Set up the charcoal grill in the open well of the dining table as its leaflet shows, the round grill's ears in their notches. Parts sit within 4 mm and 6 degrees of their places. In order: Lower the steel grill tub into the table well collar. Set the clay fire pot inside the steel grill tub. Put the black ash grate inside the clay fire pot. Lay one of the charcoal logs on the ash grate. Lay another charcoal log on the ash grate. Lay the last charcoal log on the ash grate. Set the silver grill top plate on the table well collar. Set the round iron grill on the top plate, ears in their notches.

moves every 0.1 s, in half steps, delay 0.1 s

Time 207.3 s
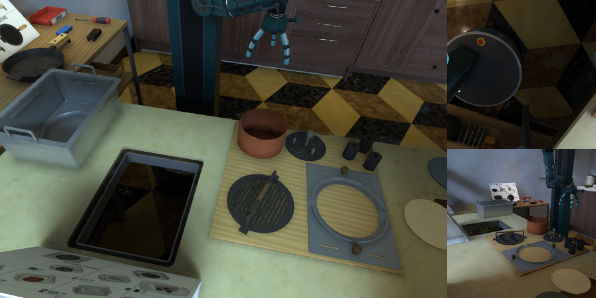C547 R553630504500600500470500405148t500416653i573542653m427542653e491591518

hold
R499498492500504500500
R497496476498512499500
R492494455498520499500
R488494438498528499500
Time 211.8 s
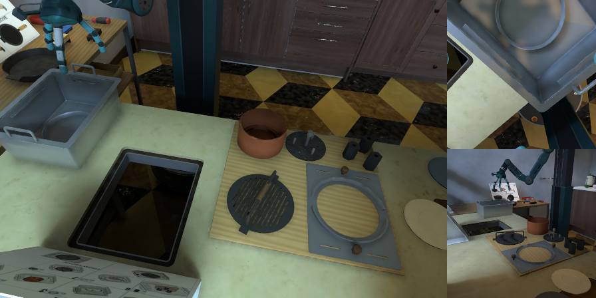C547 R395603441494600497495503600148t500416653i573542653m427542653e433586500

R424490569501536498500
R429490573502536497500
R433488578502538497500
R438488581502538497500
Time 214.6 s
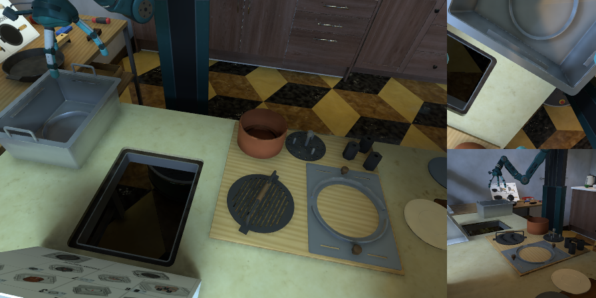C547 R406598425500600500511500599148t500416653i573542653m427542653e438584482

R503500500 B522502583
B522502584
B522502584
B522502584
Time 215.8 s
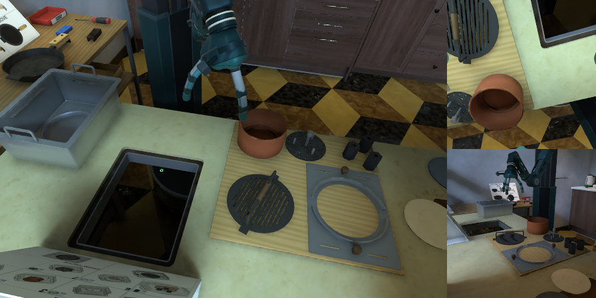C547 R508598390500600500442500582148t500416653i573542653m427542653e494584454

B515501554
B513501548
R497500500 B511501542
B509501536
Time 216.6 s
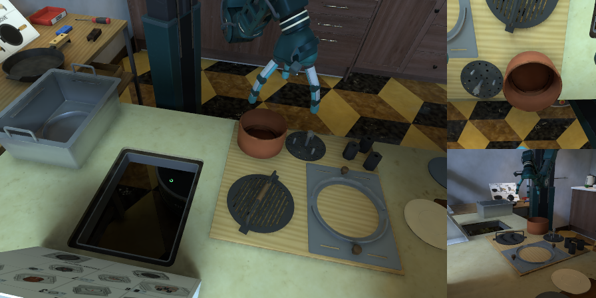C547 R544598395500600500425500566148t500416653i573542653m427542653e517584454

B501501500
R497498500 B503501491
B505501482
B508501472
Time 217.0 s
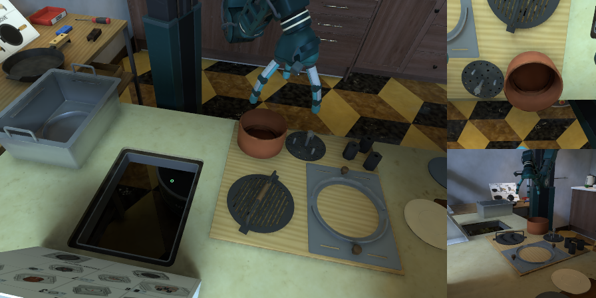C547 R543598394500600500425500567148t500416653i573542653m427542653e517584454

R501502498 B510501464
B512500455
B514500448
R498500499 B516500441
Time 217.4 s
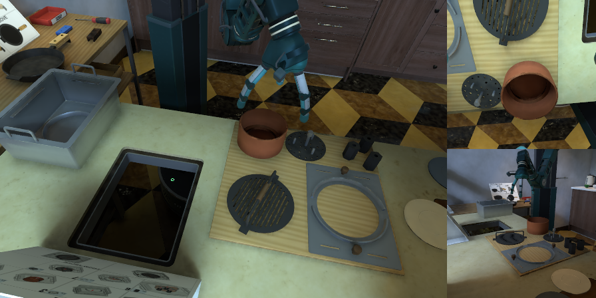C547 R535598386500600500433500574148t500416653i573542653m427542653e516584449

B518500434
B519499427
B521499421
R498500499 B522499416
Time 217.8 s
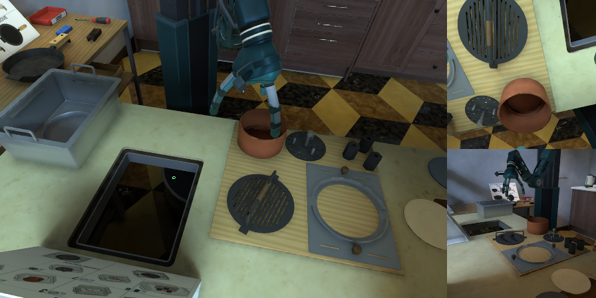C547 R518598376500600500447500585148t500416653i573542653m427542653e511584441

B523498413
R498500499500502500500 B524498409
B525498408
R500500500 B525498407
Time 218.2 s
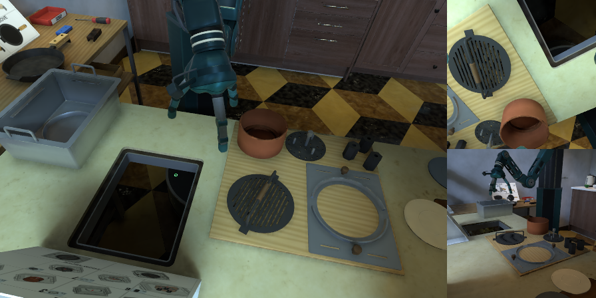C547 R494598367500600500470500595148t500416653i573542653m427542653e503584432

B525498407
B525497408
B525497410
B524498414
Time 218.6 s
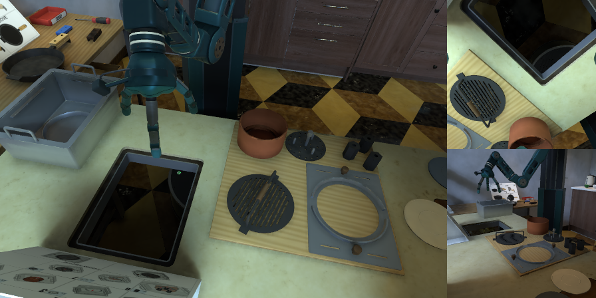C547 R467598364500600500495500600148t500416653i573542653m427542653e492584425

B523498419
B521498422
B520498426
B519498434
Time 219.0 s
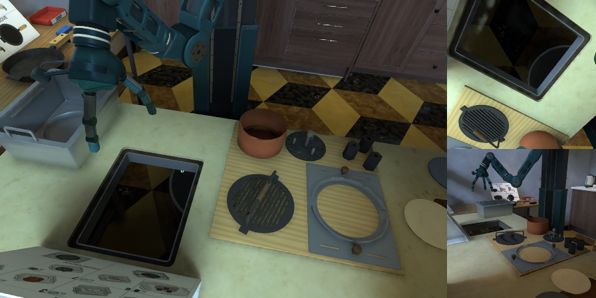C547 R443598367500600500518500598148t500416653i573542653m427542653e481584421

B517498441
B515498448
B513498455
R503498500 B511499464
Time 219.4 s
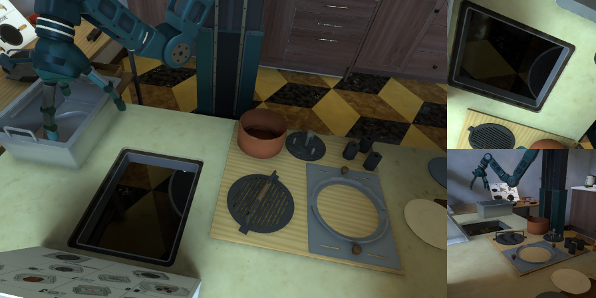C547 R426598373500600500534500594148t500416653i573542653m427542653e472584420

B508499473
B506499481
B503499489
R503500500500498500500
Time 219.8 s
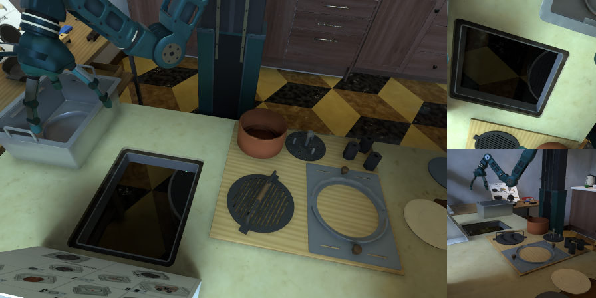C547 R418598377500600500541500591148t500416653i573542653m427542653e467584420

hold
R502500501
hold
hold
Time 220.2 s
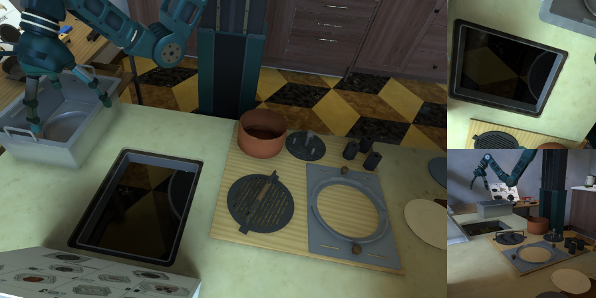C547 R419598377500600500541500591148t500416653i573542653m427542653e467584420

B500500500
R500506500
R500518500e500518500
R500534500e498536499
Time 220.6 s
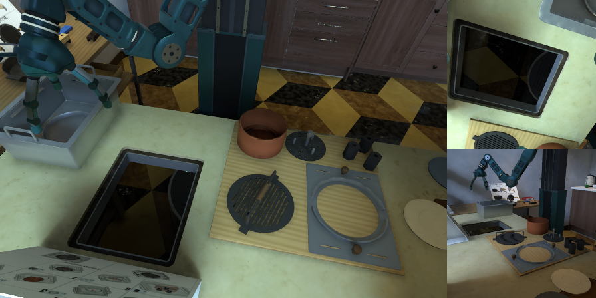C547 R418599377500600500541500591148t500416653i573542653m427542653e467584420

R500546500e500546500
R500554500e505548503
R500550500e503546502
R500544500e500544500
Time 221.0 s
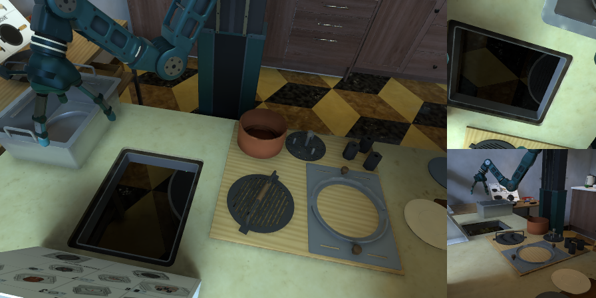C547 R419610377501600500541500591148t500416653i573542653m427542653e468593420

R500540500e498542499
R500542500e500542500
R500542500e500542500
R500538500e498540499
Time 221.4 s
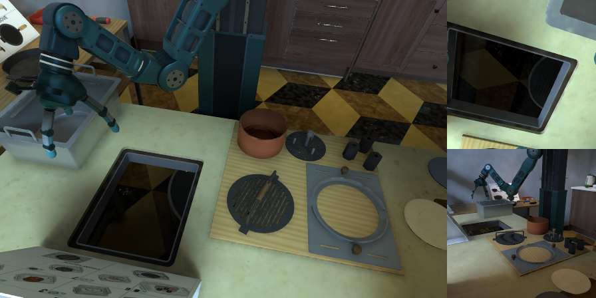C547 R418619377500600500541500591148t500416653i573542653m427542653e468602420

R500526500e493534495
hold
hold
hold
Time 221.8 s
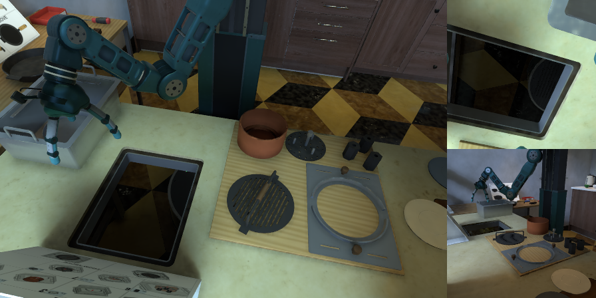C547 R418623377500600500541500591148t500416653i573542653m427542653e467609420

R502502501
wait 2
Rt500495498i504503498m496503498
Rt500487492i512507493m488507493
Rt500480487i518510488m482510488
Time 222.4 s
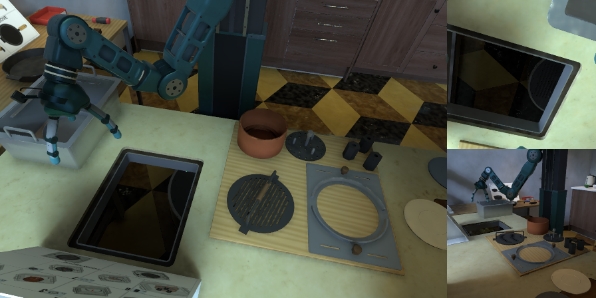C547 R418623377500600500541500591148t500415652i574543652m426543652e467609420

Rt500482486i517510487m483510487
hold
hold
hold
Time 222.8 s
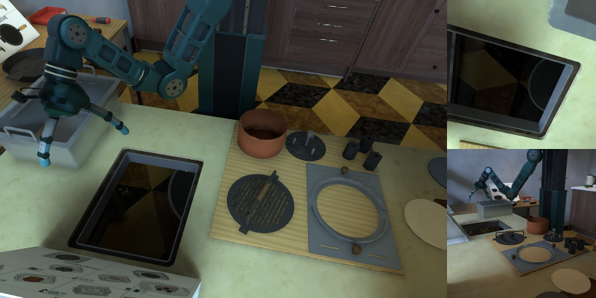C547 R418623377500600500541500591148t500393637i592553639m408553639e467609420

hold
R491500513500498500500t500506505i497498502m503498502
R476500530500496500500i495497503m505497503
R461500548500494500500
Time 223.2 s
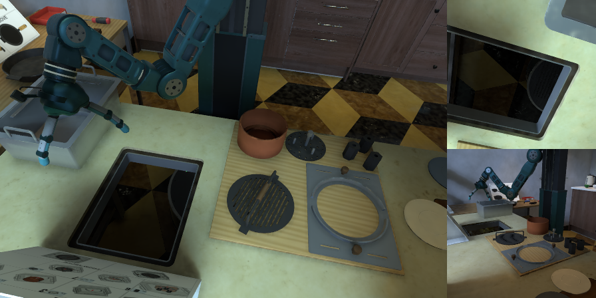C547 R417623379500600500540500592148t500395638i593553639m407553639e467609420

R451502563500492500500t500505503i493496505m508496505
R444502573500490500500t500500501i499499500m501499500
R439502577500490500500t500505502i493496504m507496504
R438502578500490500500t500498499i502501499m498501499
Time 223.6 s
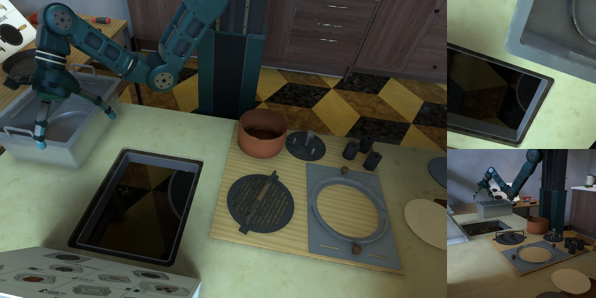C547 R406624392500600500534500594148t500399642i587550642m413550642e461608426

R439500579500490500500
R439500579500490503500i503502498
R438502581500492503500
R438504581500492500500
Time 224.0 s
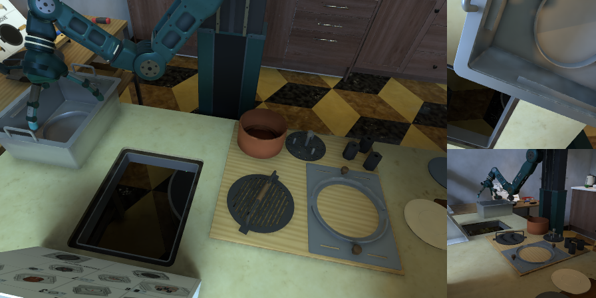C547 R393624409500600500527500596148t500398641i588551641m412551641e453603435

R439504577500490500500
R443510570502490501500m500500499
R451518563502492501500
R464520548500494500500
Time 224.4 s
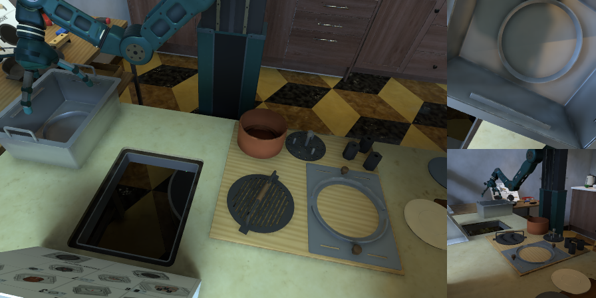C547 R381626426500600500520500598148t500397641i588551641m412551641e445597443

R475516532
R487508515
hold
hold
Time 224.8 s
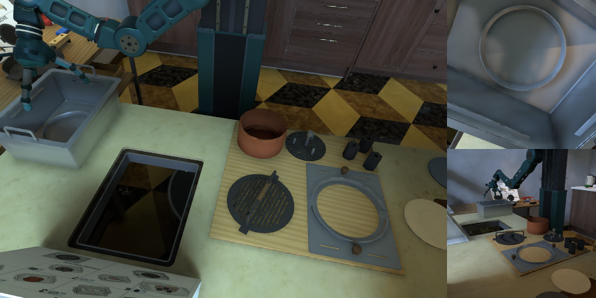C547 R376629432501600500518500598148t500397641i588551641m412551641e441593447

hold
R502520501
R503542502
R503566502
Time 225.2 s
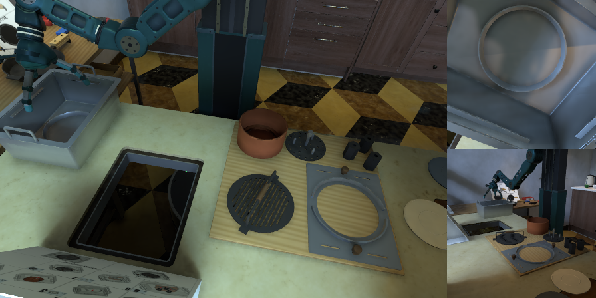C547 R376631432500600500518500598148t500397641i588551641m412551641e442593447

R500582503
R500594503
R500596500
R501590498
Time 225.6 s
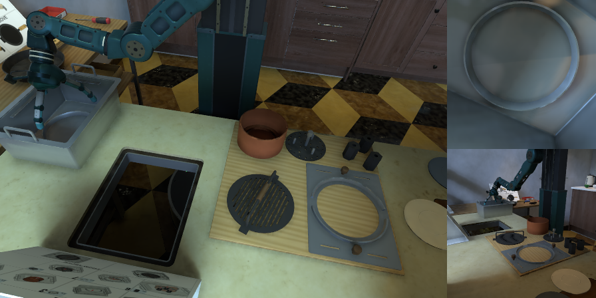C547 R376649432501600500518500598148t500397641i588551641m412551641e445596447

R501580498
R500566500
R500550500
R500538500
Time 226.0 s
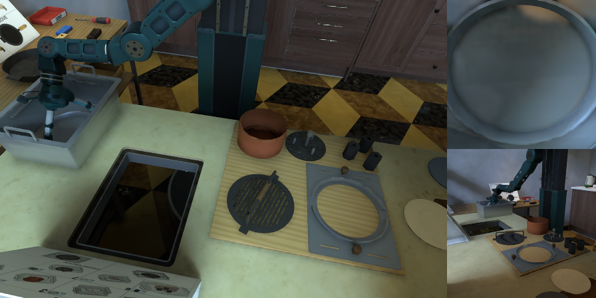C547 R376666432501600500518500598148t500397641i588551641m412551641e444596447

R500532500
R500520500
hold
hold
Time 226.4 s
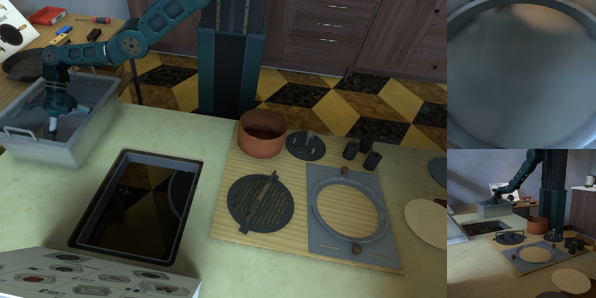C547 R376671432501600500518500598148t500397641i588551641m412551641e442594447

hold
Rt500504503i498499501m501499502
Rt500510507i494496505m506496506
Rt500513509i489494509m510494508
Rt500512507i490494508m511494508
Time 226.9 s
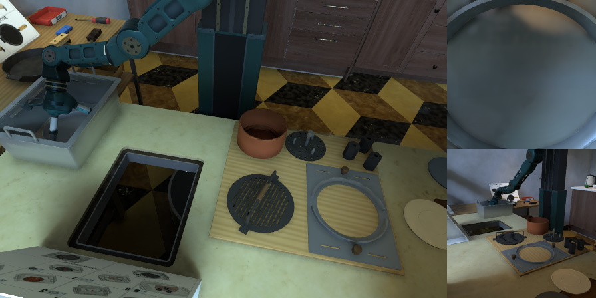C547 R376671432500600500518500598148t500403645i585549644m415549644e443594447

Rt500501500i498499501m505497503
Rt500510503i484491506m514492506
Rt500523507i468482510m530483509
Rt500534509i456474510m542476509
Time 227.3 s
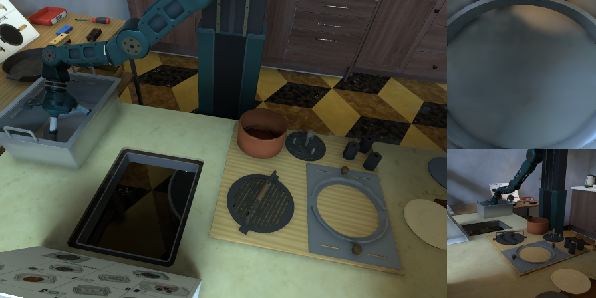C547 R376671432500600500518500598148t500405646i583548645m419547647e442594447

Rm542476509
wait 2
R505488496
R512474489
R527466475
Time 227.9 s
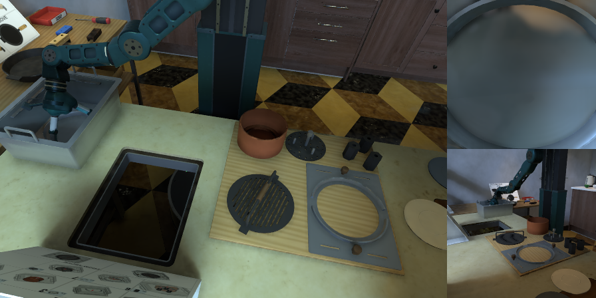C547 R377671432501600500518500598148t500406646i582548646m420546647e443595447

R541462463500500503500
R562464446
R572474436
R578484430
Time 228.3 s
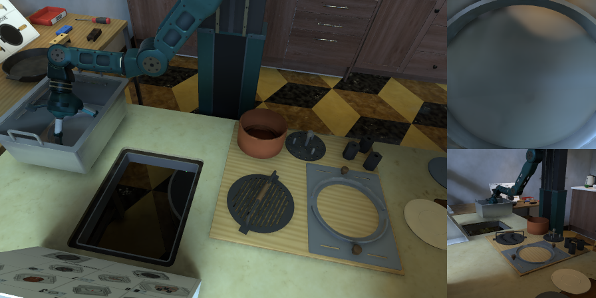C547 R388665422500600500518500598148t500406646i582548646m420546647e455606443

R579490429
R579490429
R580492432
R580492432i458474510m540477508
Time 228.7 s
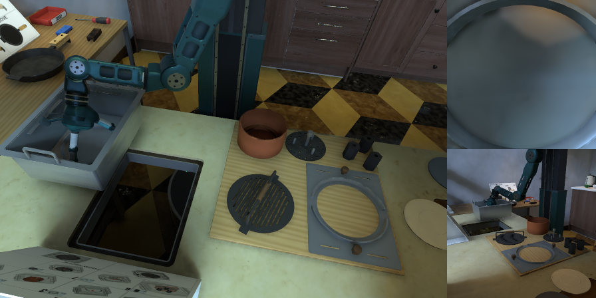C547 R405665407500600501518500598148t500406646i582548646m420546647e470615438

R581492430i458474510
R581492430i458474510
R581492430i458474510
R581490430i458474510
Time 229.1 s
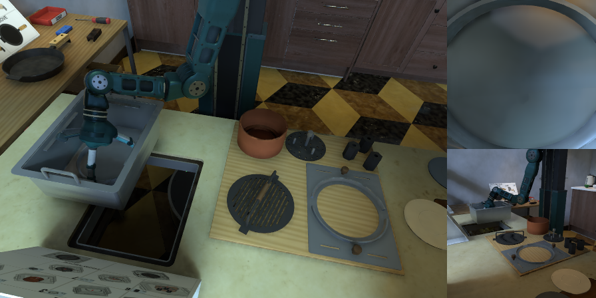C547 R422665392500600501518499598148t500406646i582548646m420546647e483619435

R581490430i458473510
R580492432i458473510
R577492432i458473510m539477509
R570492439i458473510
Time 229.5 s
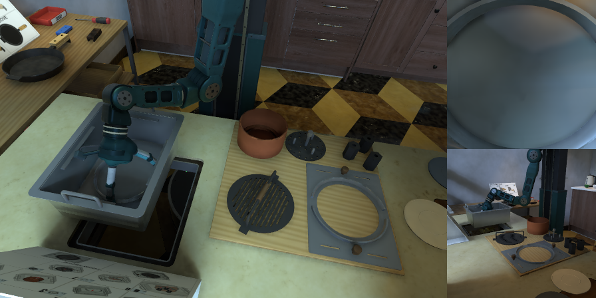C547 R439665377500600501518499598148t500406646i582548646m420546647e492621434

R559492451i458473510
R544492465i458473510
R529490476i458473510
R515490489i458473510
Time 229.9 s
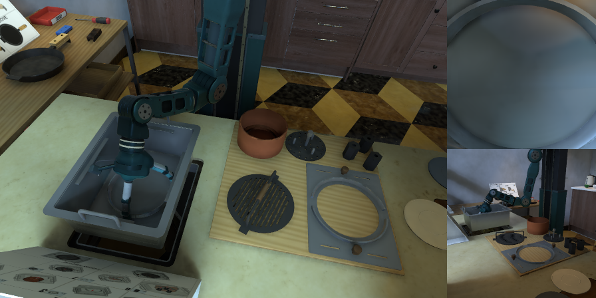C547 R450665367500600501518499598148t500406646i582548646m420546647e496621433

Rt501533509i458473510
R500492500i458473510
Ri458473510
R500494500i458472510m539477509
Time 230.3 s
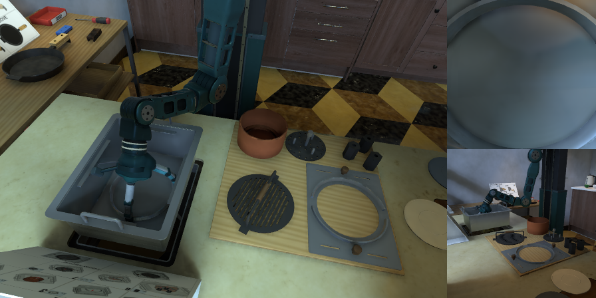C547 R451665365500600500518500598148t500406647i582548646m420546647e496621432

R500512503i458472510m538477509
R500532503i458472510
R500538503t501533509i458472510
R499532502t501533509i458472510
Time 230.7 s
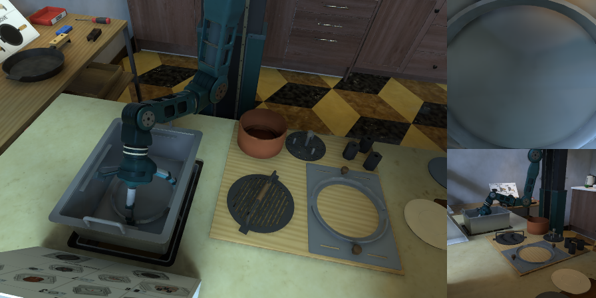C547 R451671366500600500518500598148t500406647i582548646m420546647e497621433

R499530502t501533509i458472510
R502534501t501533509i458472510
R502550501t501533509i458472510
R502568501t501533509i458472510
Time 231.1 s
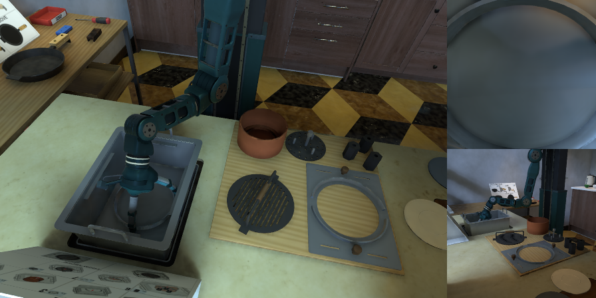C547 R451680365500600500518500598148t500406647i582548646m420546647e497622433

R502578501t501534509i458472510
R500576500t501534509i458472510m538478509
R499558502t501534509i458471510
R499538502t501534509i458471510
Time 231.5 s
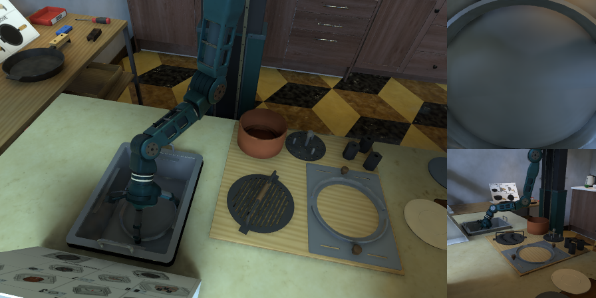C547 R451698366500600501518499598148t500406647i582548646m420546647e496621432

R500524500t501534509i458471510
R500516500t501534509i458471510
R502506501t501534509i458471510
Rt501534509i458471510m537478509
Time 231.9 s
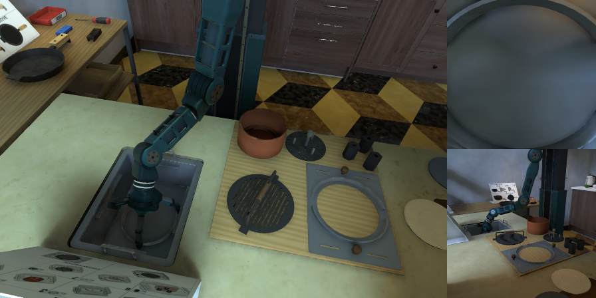C547 R451705365500600500518500598148t500406647i582548646m420546647e494620429

Rt501534509i458471510m537478509
Rt501534509i458471510m537478509
R500504503t501525507i469478510m528483508
R500502503t500508503i490493505m509495504
R500500503t500499500i501500500m500500501
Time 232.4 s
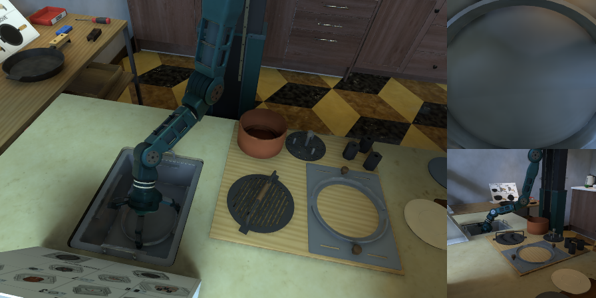C547 R451705365500600499518501598148t500406646i583548645m419546647e493620429

R502498501t500499499i501501499m499500499
Rt500499499i501501499m499500499
R502498501t500498498i501501498m499501498
Rt500494495i505503496m495503496
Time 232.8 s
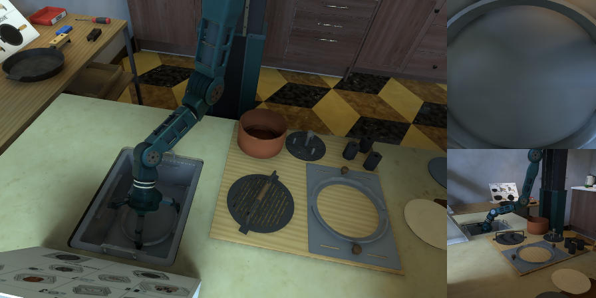C547 R451704366500600500518500598148t500403645i585549644m417548645e494620429

Rm495503496
Rt500497498i503502498
R500496500i499500500
R499478502t500501501
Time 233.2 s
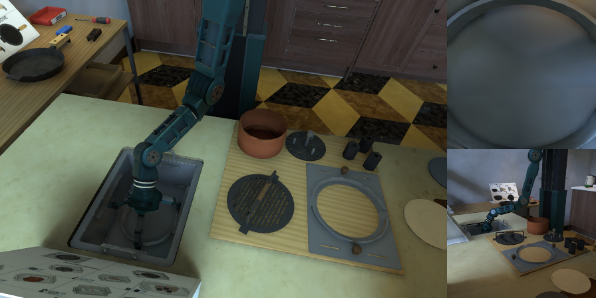C547 R451704366500600500518500598148t500398640i589551641m413550642e494620429

R500456503
R502432501
R501412498
R500400500
